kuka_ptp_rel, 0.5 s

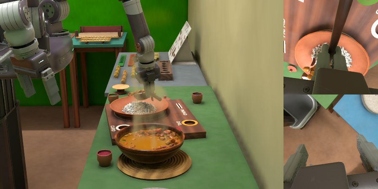R joints 78 12 26 105 16 48 -143, 168 -481 355, 16 22 -96, 79 -61 -1, 94. L joints -13 41 40 82 -39 20 -20, 449 149 156, 8 20 -98, -94 -32 -14, 10. Torso joints 847. Base. Camera 465 -1530 685, -3 95 -30, 100 2 -2

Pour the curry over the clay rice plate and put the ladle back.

R: PTP_REL {A1 -0.03, A2 0.08, A3 -0.01, A4 -0.08, A5 -0.01, A6 0.02, A7 0.04}
L: PTP_REL {A1 10.01, A2 -27.97, A3 31.98, A4 -4.03, A5 -16.82, A6 -21.12, A7 12.73}
L: GRIP(0.0)
